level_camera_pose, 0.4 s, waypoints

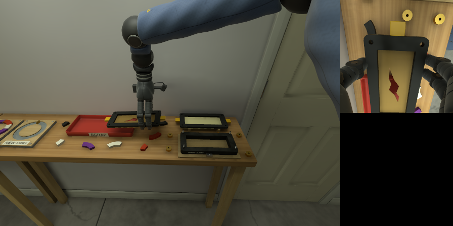R -98 436 586, 0 100 -3, -4 -3 -100, 103, tips 0 -65 177, 15 61 178, -15 61 178. Base. Head 2 35. Camera 1413, 0 58 82, 100 0 0
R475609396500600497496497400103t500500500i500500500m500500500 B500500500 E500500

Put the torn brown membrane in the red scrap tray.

R444609405499600497496497400089t500533498i500473499m500473498
